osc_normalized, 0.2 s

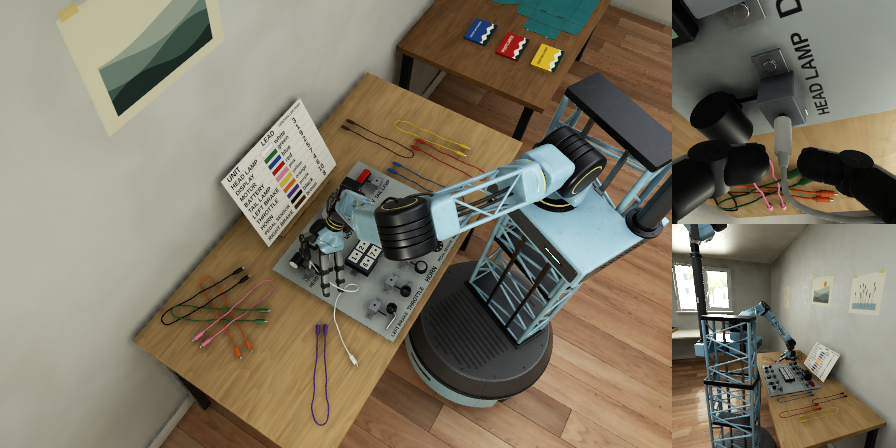R 636 -309 76, 50 4 -86, -7 100 0, 18, tips 0 -22 158, 30 125 157, 0 19 160, -30 123 158. Base. Camera 995 439 1657, -27 -45 -85, -86 51 0

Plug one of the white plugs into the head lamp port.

[-0.003, 0.004, 0.000, 0.000, 0.000, 0.000, 0.88, 0.000, 0.009, 0.000, 0.000, 0.000, 0.000, 0.000, -0.010, 0.000, 0.000, 0.000, 0.000, 0.000, 0.000, 0.000]
